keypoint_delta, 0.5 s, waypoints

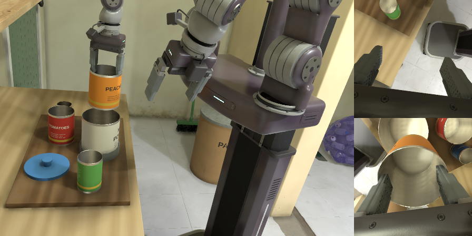R -176 345 954, -2 100 1, -99 -2 17, 72. L 27 259 635, -25 93 28, 88 9 47, 94. Base. Camera 632, 7 45 89, 99 -15 0

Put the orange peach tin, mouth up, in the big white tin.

R506503445506500497497500498 L500500499500500501500500501 B500500500
